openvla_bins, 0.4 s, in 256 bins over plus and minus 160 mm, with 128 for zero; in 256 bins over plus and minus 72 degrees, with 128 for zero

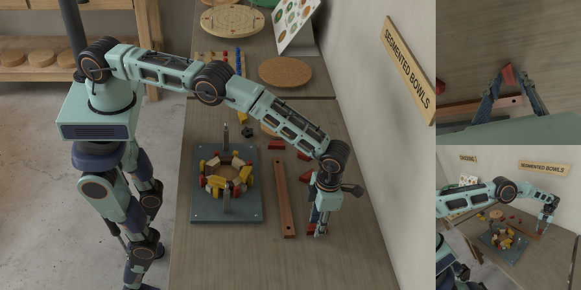R 290 233 1216, 1 72 69, 8 69 -72, 41. Base. Camera 1042, 0 -72 -69

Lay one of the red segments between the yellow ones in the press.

129 128 129 128 128 128 26 128 128 128
